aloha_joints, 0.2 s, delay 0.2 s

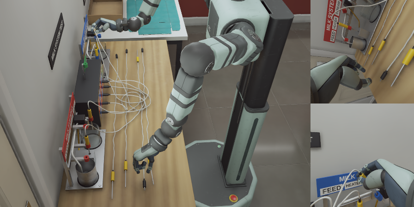R joints 95 47 23 91 -58 40 -30, 633 -290 221, 76 53 -37, 65 -63 43, 0, tips 10 39 101, 19 45 104, 5 45 104, -8 34 50. L joints 124 41 -14 116 -8 40 -55, 426 434 83, 1 33 -94, -100 1 -1, 12, tips 13 -22 104, 12 -57 105, 5 -36 62, -8 -34 55. Torso joints 834. Base. Camera 438 1112 1039, -6 -73 -68, -100 7 1
[2.158, 0.716, -0.238, 2.023, -0.132, 0.696, -0.968, 0.14, 0.013, -0.022, 0.104, 0.012, -0.057, 0.105, 0.005, -0.036, 0.062, -0.008, -0.034, 0.055, 1.661, 0.826, 0.406, 1.590, -1.016, 0.702, -0.519, 0.00, 0.010, 0.039, 0.101, 0.019, 0.045, 0.104, 0.005, 0.045, 0.104, -0.008, 0.034, 0.050, 0.834, 0.000, 0.000, 0.000]

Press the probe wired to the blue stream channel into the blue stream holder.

[2.156, 0.716, -0.237, 2.020, -0.132, 0.694, -0.967, 0.14, 0.012, -0.022, 0.105, 0.012, -0.056, 0.105, 0.005, -0.036, 0.063, -0.008, -0.034, 0.055, 1.668, 0.837, 0.399, 1.595, -1.017, 0.700, -0.520, 0.30, 0.013, 0.019, 0.105, 0.020, 0.056, 0.106, 0.006, 0.057, 0.106, -0.008, 0.034, 0.056, 0.834, 0.000, 0.000, -0.001]
